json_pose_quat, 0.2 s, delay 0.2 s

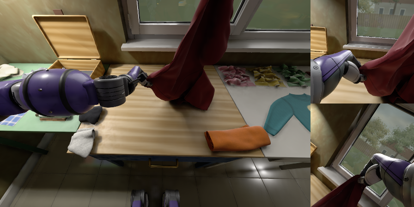R 584 -180 1338, 51 14 -85, 83 19 53, 0, tips 16 39 125, 19 53 126, 4 49 126, -12 47 122. L 519 25 985, 35 -56 -75, -93 -31 -20, 0, tips 14 -37 125, 20 -51 126, 4 -48 126, -13 -47 121. Base. Head 0 53. Camera 165 0 1293, 61 0 -79, 0 -100 0
{"right": {"position": [0.584, -0.180, 1.338], "rotation": [0.164, 0.596, 0.754, 0.224], "gripper": 0.000, "thumb": [0.016, 0.039, 0.125], "index": [0.019, 0.053, 0.126], "middle": [0.004, 0.049, 0.126], "ring": [-0.012, 0.047, 0.122]}, "left": {"position": [0.519, 0.025, 0.985], "rotation": [0.121, 0.738, -0.575, 0.332], "gripper": 0.000, "thumb": [0.014, -0.037, 0.125], "index": [0.020, -0.051, 0.126], "middle": [0.004, -0.048, 0.126], "ring": [-0.013, -0.047, 0.121]}, "base": [0.000, 0.000, 0.000], "head": [0.000, 0.919]}

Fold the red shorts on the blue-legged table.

{"right": {"position": [0.592, -0.193, 1.348], "rotation": [0.160, 0.594, 0.755, 0.228], "thumb": [0.017, 0.063, 0.116], "index": [0.019, 0.039, 0.120], "middle": [0.005, 0.041, 0.122], "ring": [-0.012, 0.048, 0.122]}, "left": {"position": [0.516, 0.065, 1.038], "rotation": [0.074, 0.750, -0.581, 0.307], "thumb": [0.017, -0.060, 0.116], "index": [0.020, -0.037, 0.120], "middle": [0.005, -0.041, 0.122]}}
